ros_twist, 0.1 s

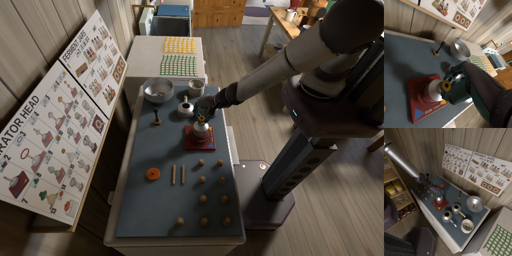R 486 -7 163, 3 -2 -100, 74 -67 4, 26, tips 15 25 124, 24 66 125, 6 66 125, -10 40 65, -21 40 59. Base. Camera 562 585 801, -4 -64 -77, -100 1 4

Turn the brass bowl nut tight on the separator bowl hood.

twist: {linear: {x: 0.000, y: 0.000, z: 0.000}, angular: {x: 0.00, y: 0.00, z: 0.00}}
gripper: {position: 0.010}
thumb: {thumb_x: 0.000, thumb_y: 0.000, thumb_z: 0.000}
index: {index_x: 0.000, index_y: 0.000, index_z: 0.000}
middle: {middle_x: 0.000, middle_y: 0.000, middle_z: 0.000}
ring: {ring_x: 0.000, ring_y: 0.000, ring_z: 0.000}
little: {little_x: 0.010, little_y: 0.000, little_z: -0.014}
cmd_vel: {linear: {x: 0.000, y: 0.000}, angular: {z: 0.00}}
